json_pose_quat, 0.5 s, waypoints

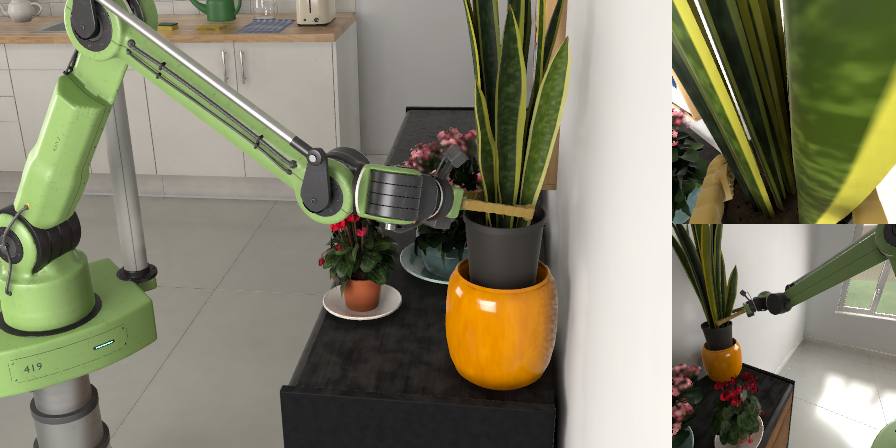R 699 614 335, -7 95 -32, 100 7 0, 88. Camera 1666 -348 871, -77 50 -39, 56 83 -4
{"arm": {"position": [0.699, 0.614, 0.335], "rotation": [0.426, -0.553, -0.595, -0.399], "gripper": 0.088}}

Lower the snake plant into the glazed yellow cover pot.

{"arm": {"position": [0.699, 0.613, 0.262], "rotation": [0.425, -0.553, -0.596, -0.397], "gripper": 0.074}}
